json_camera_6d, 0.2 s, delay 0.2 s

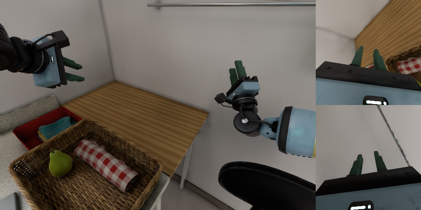R 279 -134 504, 2 -92 39, -2 -40 -92, 33. L -250 -101 440, 21 1 98, 21 97 -6, 29. Base. Head 10 35. Camera 1393, 0 -82 -57
{"right": {"position": [0.279, -0.134, 0.504], "rotation": [-1.000, -0.012, 0.026, -0.019, -0.395, -0.918], "gripper": 0.033}, "left": {"position": [-0.250, -0.101, 0.440], "rotation": [0.954, -0.222, -0.201, 0.215, 0.975, -0.058], "gripper": 0.029}, "base": [0.000, 0.000, 0.000], "head": [0.173, 0.610]}

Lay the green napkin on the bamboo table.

{"right": {"position": [0.279, -0.134, 0.504], "rotation": [-1.000, -0.012, 0.026, -0.019, -0.395, -0.918], "gripper": 0.033}, "left": {"position": [-0.226, -0.104, 0.439], "rotation": [0.967, -0.050, -0.250, 0.055, 0.998, 0.011], "gripper": 0.032}, "base": [0.000, 0.000, 0.001], "head": [0.172, 0.607]}
